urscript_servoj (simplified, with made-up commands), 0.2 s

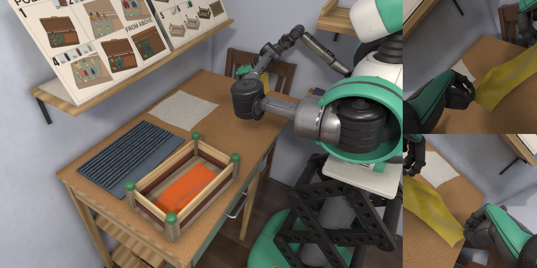R joints 15 42 10 107 48 -82 -4, 497 -386 947, 0 0 -100, 99 15 0, 0, tips 18 38 123, 23 51 124, 7 45 125, -10 43 56, -22 42 51. L joints 82 -3 -87 79 42 -81 76, 495 -173 950, -2 0 -100, -99 13 2, 0, tips 20 -47 122, 23 -61 124, 5 -45 123, -10 -43 56, -22 -41 51. Torso joints 286. Base. Camera 35 800 1585, 44 -62 -65, -81 -58 0
right: servoj([0.2578, 0.7342, 0.1730, 1.8667, 0.8312, -1.4387, -0.0637])
right: rq_move(255)
right: set_thumb([0.018, 0.038, 0.123])
right: set_index([0.023, 0.051, 0.124])
right: set_middle([0.007, 0.045, 0.125])
right: set_ring([-0.010, 0.043, 0.056])
right: set_little([-0.022, 0.042, 0.051])
left: servoj([1.4350, -0.0523, -1.5109, 1.3726, 0.7382, -1.4197, 1.3233])
left: rq_move(255)
left: set_thumb([0.020, -0.047, 0.122])
left: set_index([0.023, -0.061, 0.124])
left: set_middle([0.005, -0.045, 0.123])
left: set_ring([-0.010, -0.043, 0.056])
left: set_little([-0.022, -0.041, 0.051])
set_torso([0.286])
set_base([0.000, 0.000, 0.0000])

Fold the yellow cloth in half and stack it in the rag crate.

right: servoj([0.2724, 0.7361, 0.1653, 1.8641, 0.8317, -1.4461, -0.0590])
right: set_thumb([0.017, 0.055, 0.116])
right: set_index([0.022, 0.045, 0.122])
right: set_middle([0.005, 0.037, 0.119])
right: set_little([-0.021, 0.041, 0.051])
left: servoj([1.4391, -0.0465, -1.5050, 1.3778, 0.7422, -1.4245, 1.3180])
left: set_thumb([0.018, -0.059, 0.115])
left: set_index([0.023, -0.055, 0.122])
left: set_middle([0.005, -0.041, 0.120])
left: set_little([-0.021, -0.041, 0.052])
set_base([0.000, 0.000, 0.0001])
